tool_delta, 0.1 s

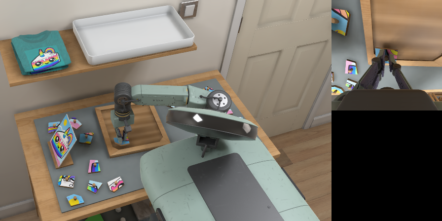R -54 1391 1205, 0 100 0, 94 -1 35, 9. Base. Camera 1463, 7 71 70, 100 -9 0

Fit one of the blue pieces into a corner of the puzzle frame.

R501492509500500499497 B500500500
